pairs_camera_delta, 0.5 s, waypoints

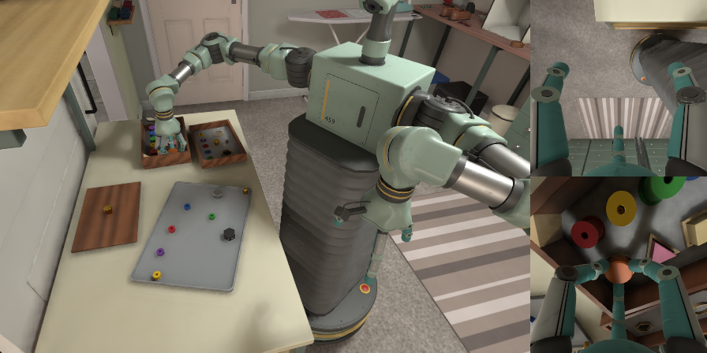R -358 -100 1202, -3 75 66, 70 -46 55, 33, tips 0 -24 146, 21 12 146, -22 13 146. L 219 139 644, -3 75 66, -69 -49 53, 142, tips 0 82 147, 71 -41 147, -71 -41 147. Base. Camera 764, 3 -75 -66

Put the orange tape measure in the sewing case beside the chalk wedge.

R: rotation rx=-0.2 ry=+0.0 rz=-0.2 grip=+14 thumb thumb_x=+0 thumb_y=-7 thumb_z=+0 index index_x=+7 index_y=+4 index_z=+1 middle middle_x=-7 middle_y=+3 middle_z=+0 | L: position x=+0 y=+0 z=+0 | base forward=+0 left=+0 turn_left=+0.0
